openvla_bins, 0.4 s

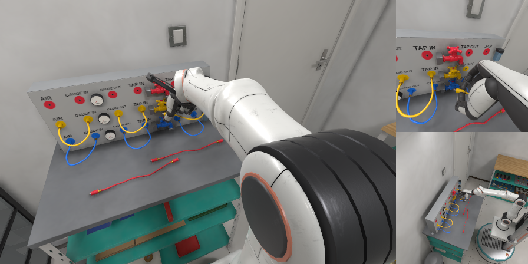R -121 -65 769, -44 61 66, 23 -63 74, 0, tips 25 51 154, 26 79 156, 9 64 89, -14 61 79, -31 59 72. Base. Head -23 38. Camera 586, 0 -78 -62

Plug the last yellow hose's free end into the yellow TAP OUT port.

131 108 154 108 168 184 0 128 128 128 128 128 128 128 128 128 128 128 128 128 128 128 128 128 128 128 128
